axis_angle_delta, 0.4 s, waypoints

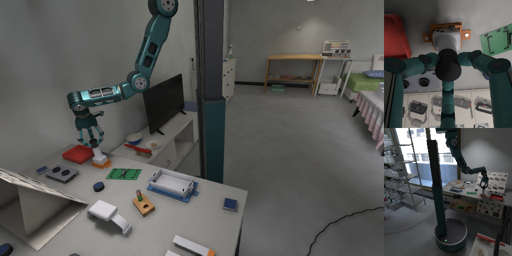R 505 89 141, -2 2 -100, -37 93 3, 29, tips 0 -23 151, 20 11 152, -20 12 151. Base. Camera 130 938 601, -13 -87 -47, -98 18 -6

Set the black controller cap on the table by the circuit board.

position: 0.0 0.0 0.3; rotation: 0.00 0.00 1.00 45.6; gripper: 1.5; thumb: 0.0 1.6 -0.8; index: -2.3 -1.3 -1.3; middle: 2.2 -1.2 -1.2
